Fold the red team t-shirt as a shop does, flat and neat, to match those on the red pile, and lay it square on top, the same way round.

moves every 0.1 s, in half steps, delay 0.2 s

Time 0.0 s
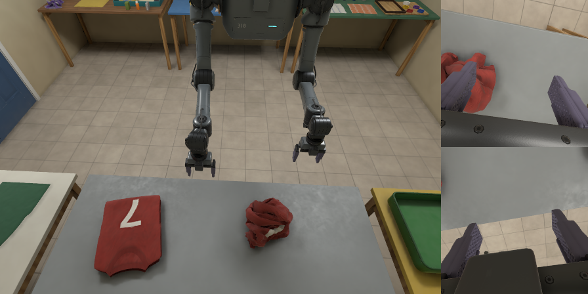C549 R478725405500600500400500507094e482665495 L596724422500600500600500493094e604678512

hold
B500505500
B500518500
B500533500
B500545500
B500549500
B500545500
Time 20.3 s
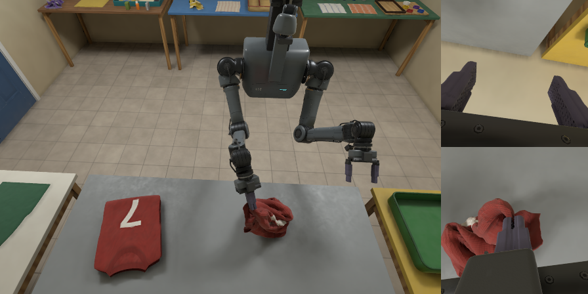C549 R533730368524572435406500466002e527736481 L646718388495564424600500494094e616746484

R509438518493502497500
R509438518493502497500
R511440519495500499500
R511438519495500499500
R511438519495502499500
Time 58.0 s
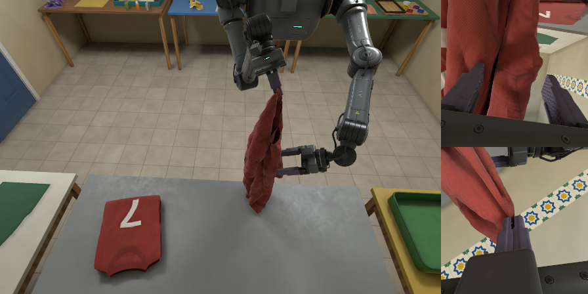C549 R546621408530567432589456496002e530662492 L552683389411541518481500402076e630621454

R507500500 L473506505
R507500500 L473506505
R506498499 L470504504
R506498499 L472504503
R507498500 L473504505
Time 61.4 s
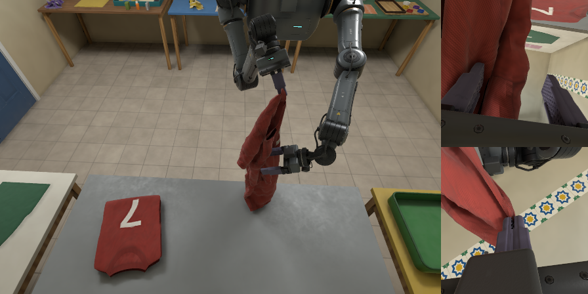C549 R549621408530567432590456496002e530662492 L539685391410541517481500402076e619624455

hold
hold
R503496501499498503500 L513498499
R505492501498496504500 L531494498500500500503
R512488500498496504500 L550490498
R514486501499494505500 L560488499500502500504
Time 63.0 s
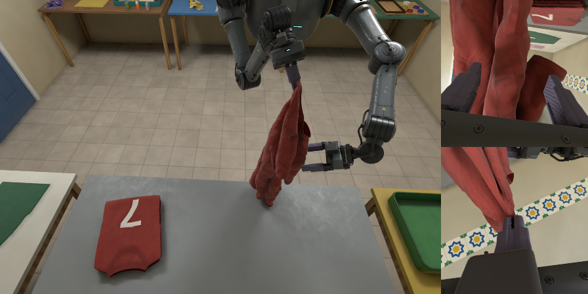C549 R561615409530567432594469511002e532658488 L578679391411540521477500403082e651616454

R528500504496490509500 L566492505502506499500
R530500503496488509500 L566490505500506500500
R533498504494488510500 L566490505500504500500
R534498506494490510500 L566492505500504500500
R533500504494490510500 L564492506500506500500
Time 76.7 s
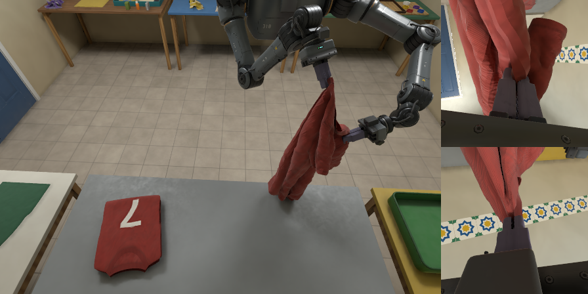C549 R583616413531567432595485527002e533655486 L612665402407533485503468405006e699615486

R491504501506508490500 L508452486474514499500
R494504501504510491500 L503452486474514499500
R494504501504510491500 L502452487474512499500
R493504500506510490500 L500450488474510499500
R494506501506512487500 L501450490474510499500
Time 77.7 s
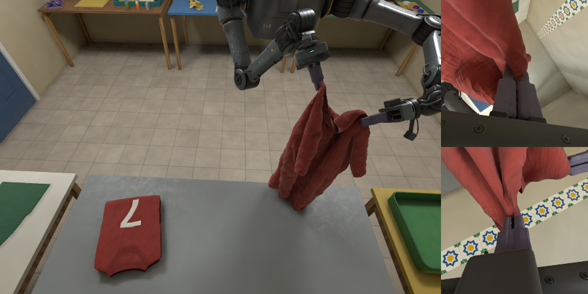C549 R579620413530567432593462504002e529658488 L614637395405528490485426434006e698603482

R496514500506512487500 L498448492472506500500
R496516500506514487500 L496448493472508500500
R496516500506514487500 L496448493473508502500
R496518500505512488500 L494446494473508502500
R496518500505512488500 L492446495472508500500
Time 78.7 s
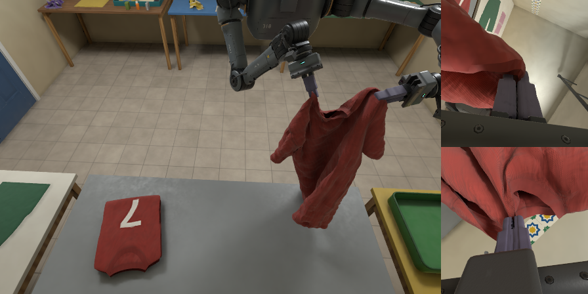C549 R577628413530567432580443480002e524663492 L611611392403521490481404480006e698595480

hold
hold
hold
hold
hold
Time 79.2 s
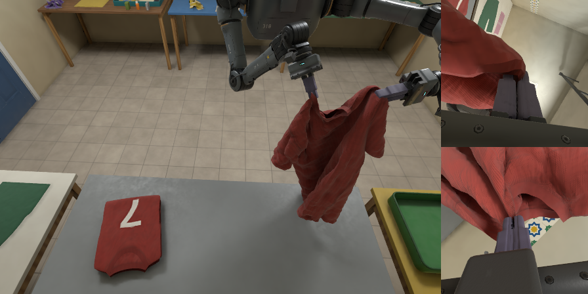C549 R577629413530567432580443479002e524663492 L611610392403521490481404481006e697595480

hold
hold
hold
hold
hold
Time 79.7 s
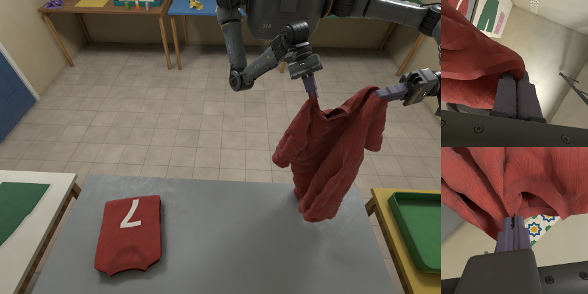C549 R577629413530567432580443480002e524663492 L611610392403521490481404481006e697595480

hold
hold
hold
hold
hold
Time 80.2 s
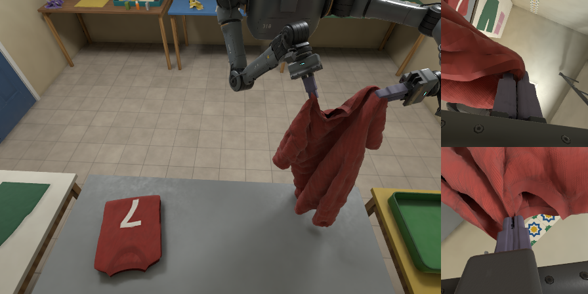C549 R577629413530567432580443480002e524663492 L611610392403521490481404481006e697595480

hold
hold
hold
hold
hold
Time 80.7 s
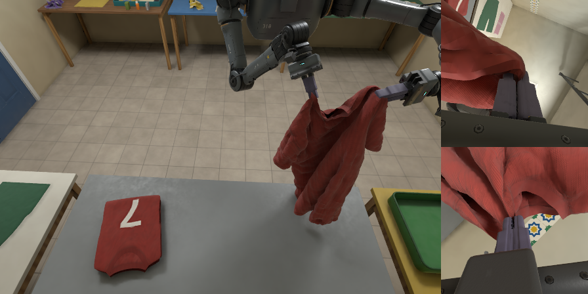C549 R577629413530567432580443480002e524663492 L611610392403521490481404481006e697595480

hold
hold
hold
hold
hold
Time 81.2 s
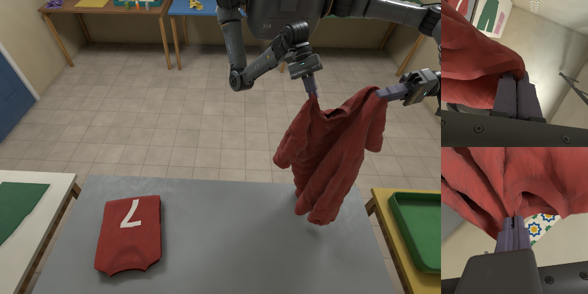C549 R577629413530567432580443480002e524663492 L611610392403521490481404481006e697595480

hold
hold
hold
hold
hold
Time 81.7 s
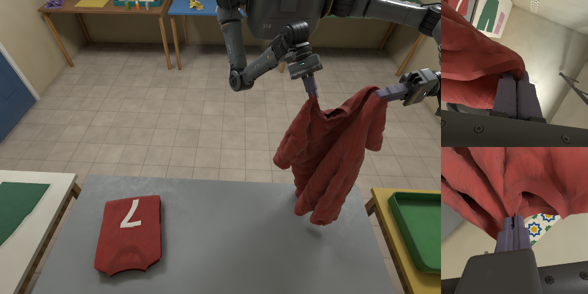C549 R577629413530567432580443480002e524663492 L611610392403521490481404481006e697595480

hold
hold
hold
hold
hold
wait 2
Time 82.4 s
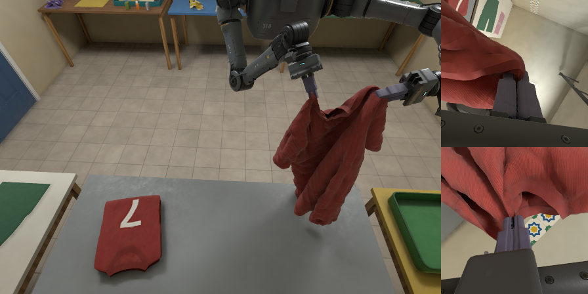C549 R577629413530567432580443480002e524663492 L611610392403521490481404481006e697595480

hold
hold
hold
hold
R500500500502500499538
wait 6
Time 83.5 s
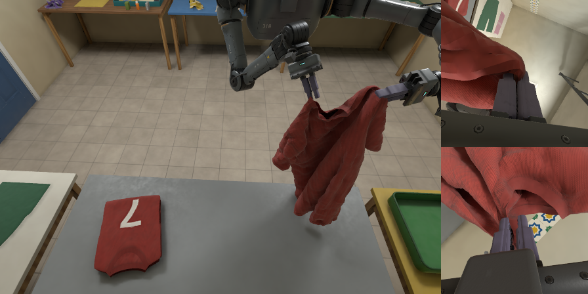C549 R577629413531567433579443479025e525663492 L611610392403521490481404481006e697595480

hold
hold
hold
hold
hold
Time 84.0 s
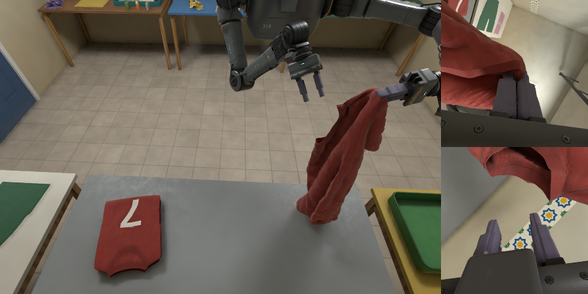C549 R577629413531567433579443479040e525663492 L611610392403521490481404481006e697595480

hold
R490502503500506496503 L499488498498500501500
R479506508500510493510 L498474497497500502500
R468508512501516490500 L494462494495502503500
R460510515502522485516e448510503 L490454492494502501500
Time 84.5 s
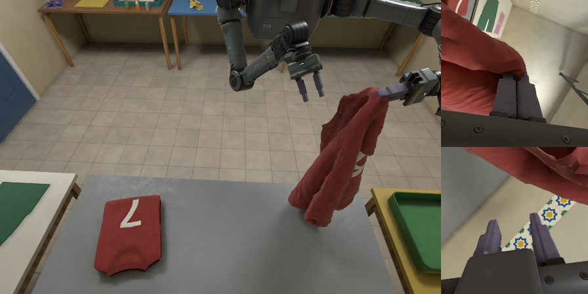C549 R576629414530567432578441477040e522664493 L611608392403521490481403482006e697594480

R457510514504522484500 L485452490494500501500
R455510510502522485504 L482456490492500502500
R456510508502522485500 L481462488492500502500
R454512504502520485500 L478468487494500501500
R454512502503516486500 L474472488494502501500
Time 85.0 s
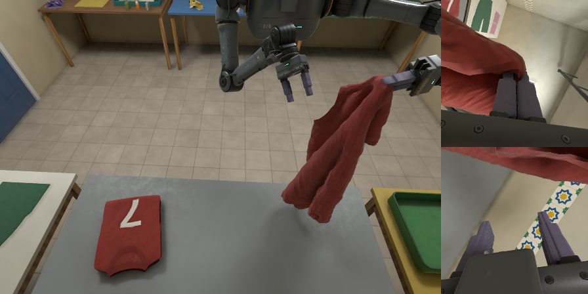C549 R564632417525564427562432462060e509667495 L607597389402518490483402488006e694591477

R454510502503514486500 L470474488
R455510499503514486500 L462474488496500500500
R454512497503514486500 L458478488496500500500
R456510496502514487500 L455480487496500500500
R455510494502512487500 L451482487496500500500
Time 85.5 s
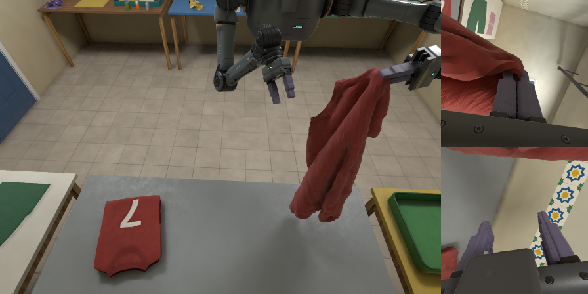C549 R552635418523563426546426451060e506671502 L598589386402517490483402493006e688588472

R454512493503512486500 L445484486495500499500
R455510492502514485500e511508519 L444488484495500499500
R463506489500512488500 L452492486496500500500
R474506492501508495500 L464496494
R486506497501504497500 L484498496498500501500
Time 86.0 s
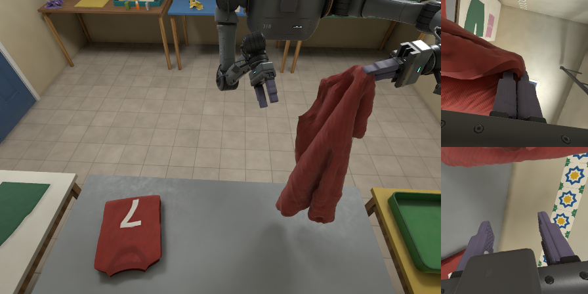C549 R539637416522561424528421445060e509674508 L584585382402518490482402497006e680586465

L496498498
hold
hold
hold
hold
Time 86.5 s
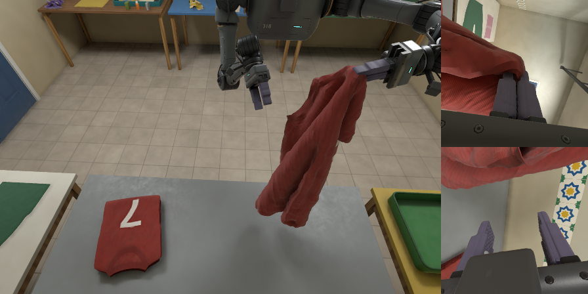C549 R537638415522561424525421444060e510675509 L580585382402517489483401498006e678586464

hold
hold
hold
hold
hold
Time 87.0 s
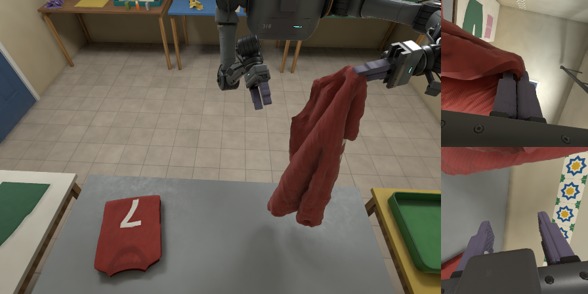C549 R537638415522561424525421444060e510675509 L580585382402517489483401498006e678586464

hold
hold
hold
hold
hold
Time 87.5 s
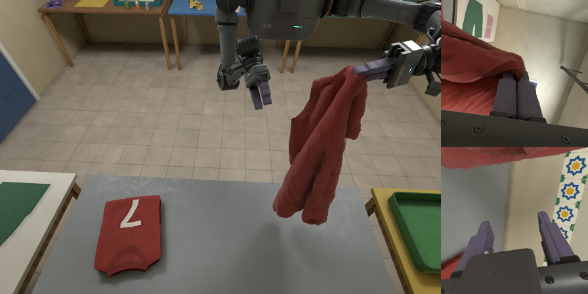C549 R537638415522561424525421444060e510675509 L580585382402517489483401498006e678586464

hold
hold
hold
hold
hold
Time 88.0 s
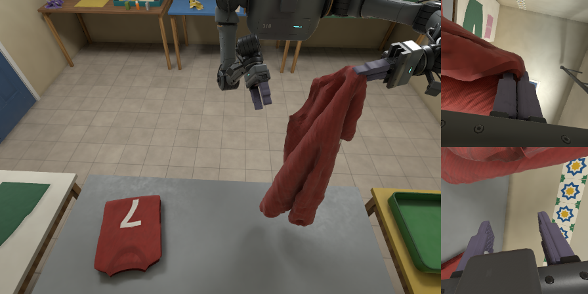C549 R537638415522561424525421444060e510675509 L580585382402517489483401498006e678586464

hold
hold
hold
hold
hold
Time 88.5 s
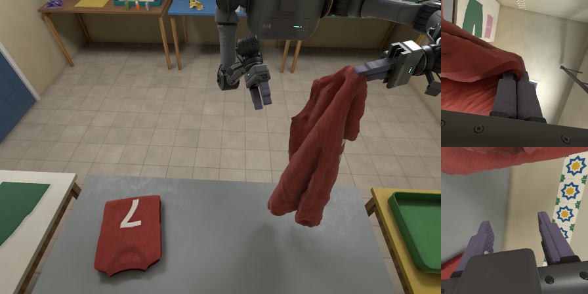C549 R537638415522561424525421444060e510675509 L580585382402517489483401498006e678586464

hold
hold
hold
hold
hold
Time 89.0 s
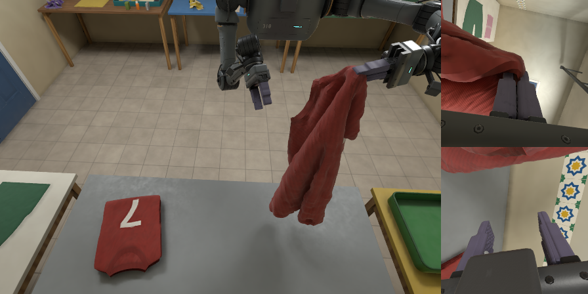C549 R537638415522561424525421444060e510675509 L580585382402517489483401498006e678586464

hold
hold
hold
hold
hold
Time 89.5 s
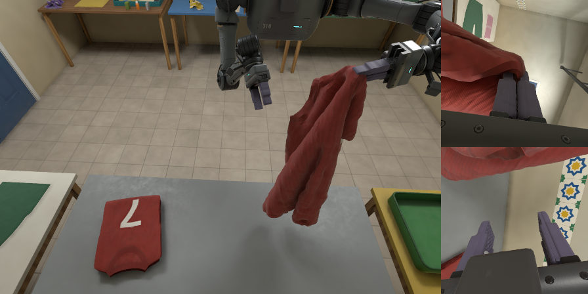C549 R537638415522561424525421444060e510675509 L580585382402517489483401498006e678586464

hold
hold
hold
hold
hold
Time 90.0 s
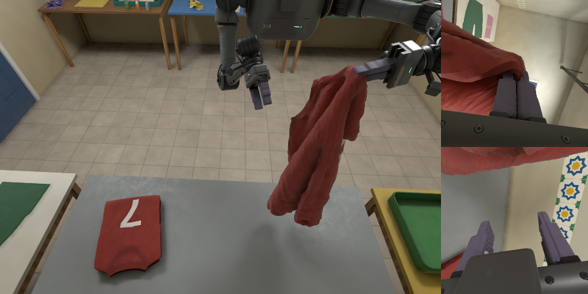C549 R537638415522561424525421444060e510675509 L580585382402517489483401498006e678586464

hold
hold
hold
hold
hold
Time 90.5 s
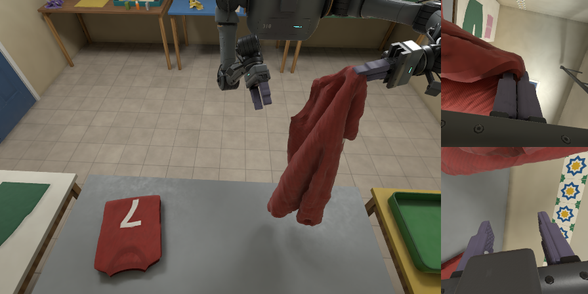C549 R537638415522561424525421444060e510675509 L580585382402517489483401498006e678586464

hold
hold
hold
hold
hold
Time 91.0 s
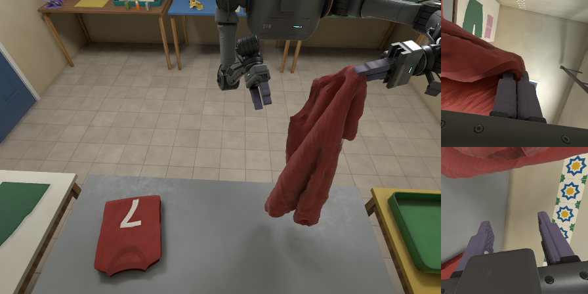C549 R537638415522561424525421444060e510675509 L580585382402517489483401498006e678586464

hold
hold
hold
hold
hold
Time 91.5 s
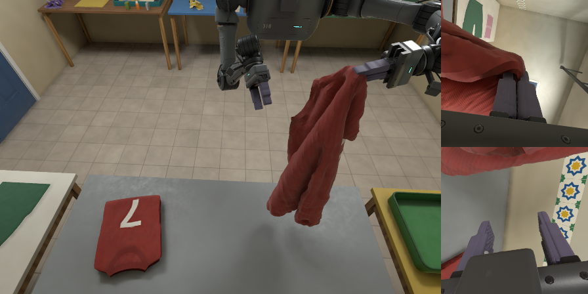C549 R537638415522561424525421444060e510675509 L580585382402517489483401498006e678586464

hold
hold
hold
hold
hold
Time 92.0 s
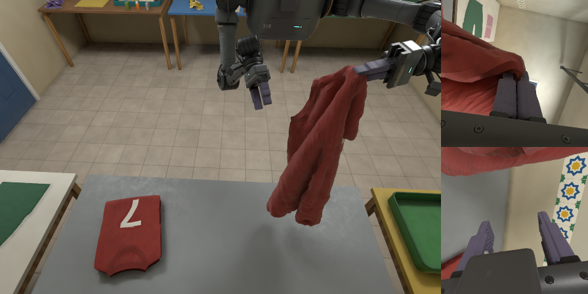C549 R537638415522561424525421444060e510675509 L580585382402517489483401498006e678586464

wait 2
R496498498502502499500
R484498489503508493500
R464498475502518487500e506498494
R445500465503530482500e508496493
R426502458506538475500e505494488
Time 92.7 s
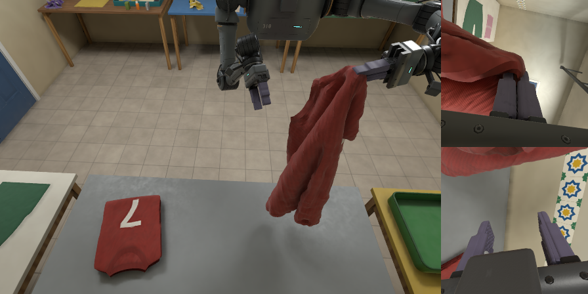C549 R534638414520561424520421442060e511674508 L580585382402517489483401498006e678586464

R410506454507546468500e507492484
R394510451507552461500e507492484
R385518455507556456500e506490483
R378526459506560452500e506490483
R378536468507560449500e507492484
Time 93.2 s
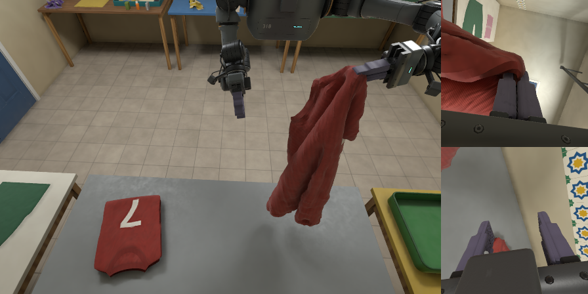C549 R509640402506562422471426439060e513672504 L580585382402517489483401498006e678586464

R381546476506560448500e507492484
R389556485506558448500e506492487
R400560492504554449500
R416562499504550451500
R433560500504544456500e503496493
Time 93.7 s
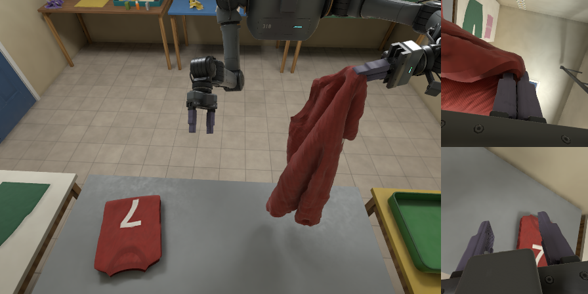C549 R477652395495567426414460469060e516669499 L580585382402517489483401498006e678586464

R448554503503538461500e502496496
R462546506502530468500e505498497
R475534505500522477500e505498497
R485520502499512487500
R494508501501504495500
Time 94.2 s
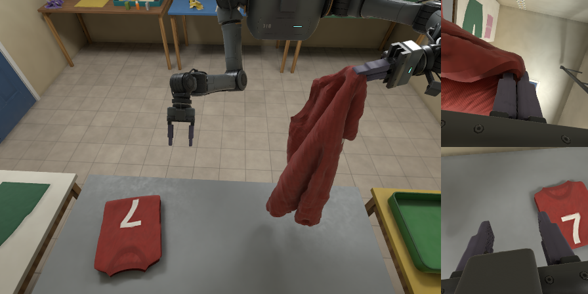C549 R462667396495570429400496503060e518668497 L580585382402517489483401498006e678586464

hold
hold
hold
hold
L493500504500504500500
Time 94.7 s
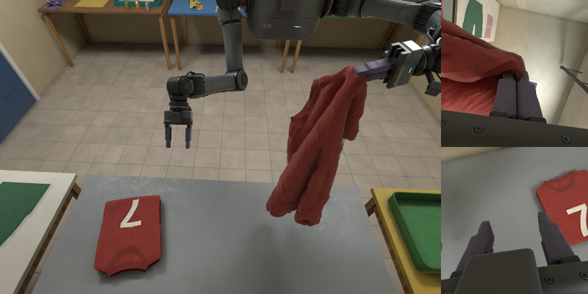C549 R461669396496571430400500507060e518667496 L580585382402517489483401498006e678586464

L487500510500508500500
L483498515500512500500
L478498518500516500500
L476498519499518498500
L475498520499518498500
L476498522500516500500
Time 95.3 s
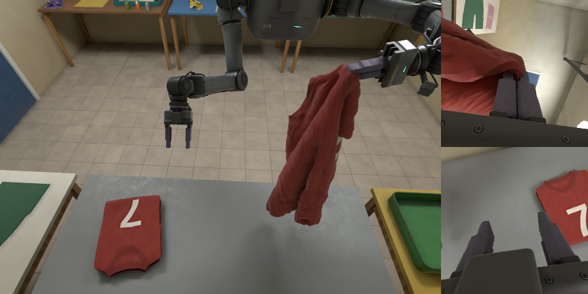C549 R461669396495571430400500507060e518667496 L576585385402518500482402500006e674585462

L476500522500516500500
L476500519500518500500
L475498520500518500500
L476498522498518501500
L477498520498516501500
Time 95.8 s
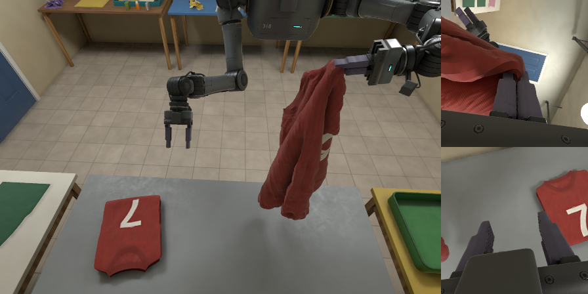C549 R461669396495571430400500507060e518667496 L569585391403518516482402503006e667583458

L476498519500516500500
L476500519499518498500
L477500520499518498500
L477498520500516500500
L476498519500516500500
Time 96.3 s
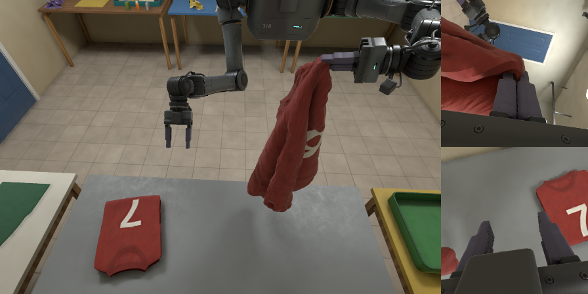C549 R461669396495571430400500507060e518667497 L562584397407519532482402507006e658580456

L477500520500518500500
L477498520500518500500
L476500519500516500500
L476500519500516500500
L479498519500518500500
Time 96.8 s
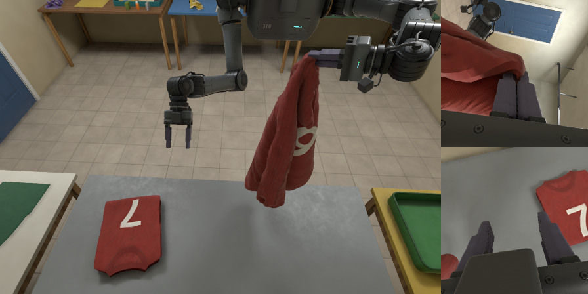C549 R461669396495571430400500507060e518667496 L556584402414519547483402510006e648579453

L479498519499518498500
L476500519499516498500
L477500520500516500500
L479498519500518500500
L478498518500518500500
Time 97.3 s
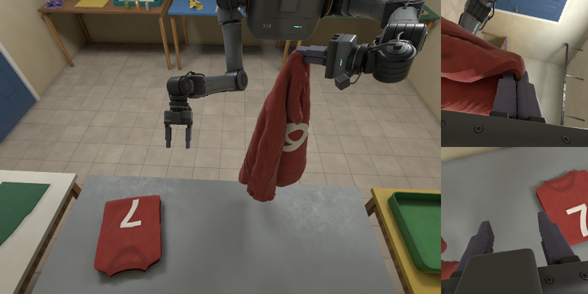C549 R461669396495571430400500507060e518667497 L550584408423520560484402513006e637578452

L478498518500516500500
L483500515500514500500
L488500512500510500500
hold
L498500501
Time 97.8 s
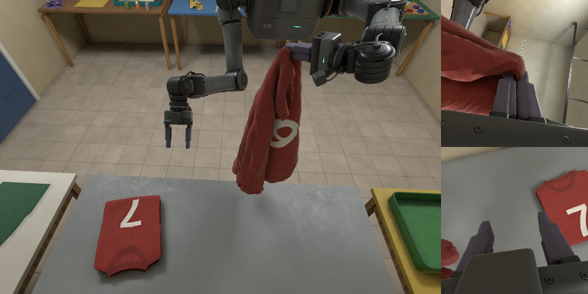C549 R461669396495571430400500507060e518667497 L545584413433521571486402515006e625579452

hold
hold
hold
hold
hold
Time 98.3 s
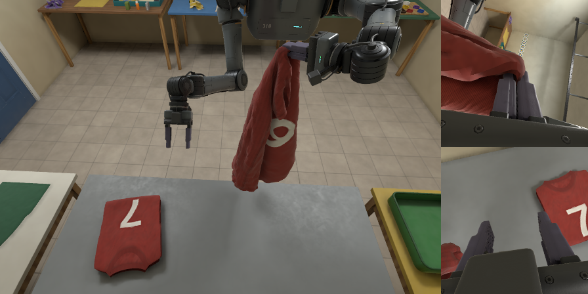C549 R461669396495571430400500506060e518667496 L544584413433521571486402515006e625579452

hold
hold
hold
hold
hold
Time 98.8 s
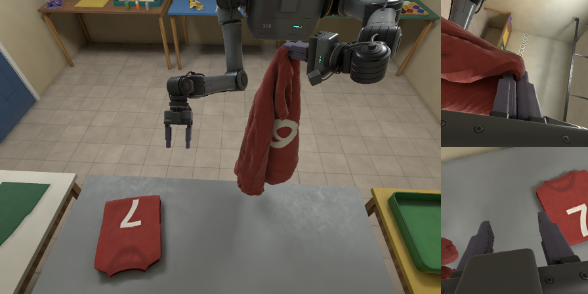C549 R461669396495571430400500506060e518667496 L544584413433521571486402515006e625579452

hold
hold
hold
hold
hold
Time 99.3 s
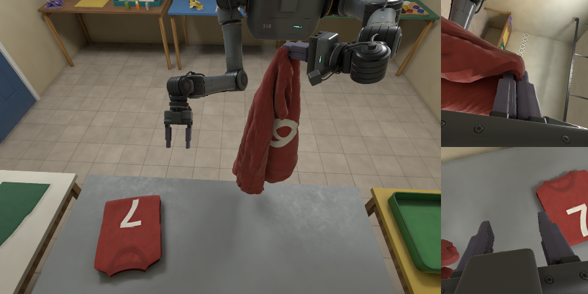C549 R461669396495571430400500506060e518667496 L544584413433521571486402515006e625579452

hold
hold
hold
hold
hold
